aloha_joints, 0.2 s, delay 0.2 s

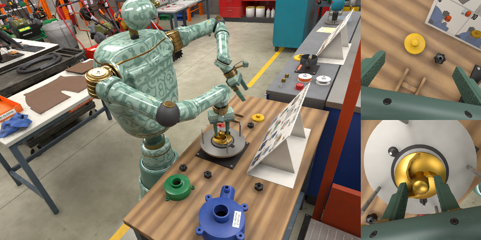R joints 79 1 -97 82 -134 98 102, 406 60 964, 0 0 -100, -75 -66 0, 42. L joints 108 74 -131 135 -163 78 71, 399 344 1021, 50 14 -86, 28 -96 0, 110. Torso joints 426. Base. Camera 864 -778 1717, -53 63 -57, 82 56 -13
[1.886, 1.299, -2.289, 2.358, -2.845, 1.354, 1.233, 1.00, 1.374, 0.015, -1.690, 1.430, -2.331, 1.703, 1.779, 0.38, 0.426, 0.000, 0.000, 0.000]

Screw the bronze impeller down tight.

[1.886, 1.300, -2.289, 2.359, -2.845, 1.354, 1.232, 1.00, 1.471, -0.004, -1.812, 1.425, -2.159, 1.569, 0.901, 0.38, 0.426, 0.000, 0.000, 0.000]
